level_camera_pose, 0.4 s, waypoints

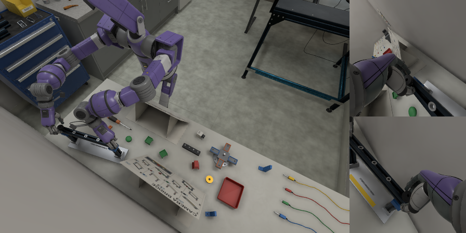R -629 856 448, 0 100 1, 2 1 -100, 40, tips 15 19 124, 23 74 125, 6 74 125, -10 40 65. L -337 855 353, -1 100 1, -77 -1 63, 40, tips 15 -19 125, 23 -74 125, 6 -74 125, -10 -40 65. Base. Camera 1063, 1 85 52, 100 -1 0
R343714362500600501502501400040t500500500i500500500m500500500r500500500 L416714338499600501423499563040t500500500i500500500m500500500r500500500 B500500500

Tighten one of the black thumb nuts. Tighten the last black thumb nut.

R342714361500600500561500421033t500504500i500499500m500495500r500500501 L416714338500600500400500504029t500494500i500505500m500504501r500500501
